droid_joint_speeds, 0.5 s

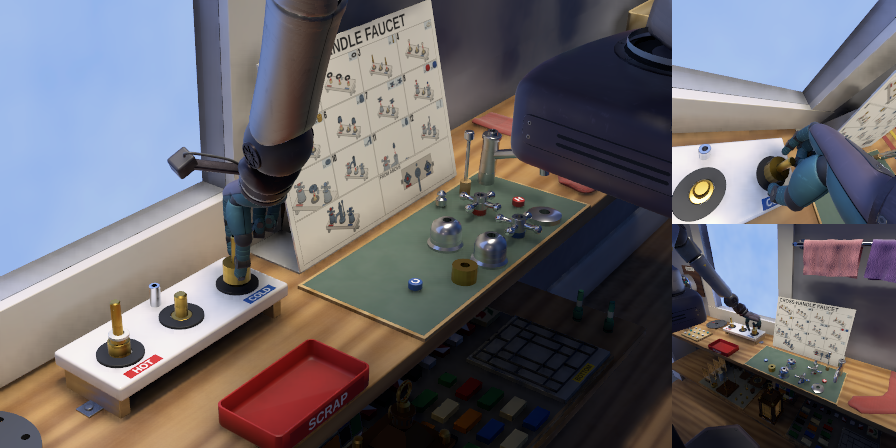R joints -56 81 -31 94 55 -6 30, 529 184 90, 5 9 -100, 87 -49 0, 29, tips 15 16 124, 15 77 125, 6 44 74, -10 40 66, -22 39 60. Torso joints 869. Base. Camera -370 872 734, 64 -61 -47, -69 -73 1

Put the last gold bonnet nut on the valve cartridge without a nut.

[0.37, -0.37, 0.31, 0.40, -0.47, -0.39, -0.02, 0.69, 0.000, 0.000, 0.000, 0.000, 0.000, 0.000, 0.000, 0.000, 0.000, 0.000, 0.000, 0.000, 0.000, 0.000, 0.000, 0.000, 0.000, 0.000, 0.000]
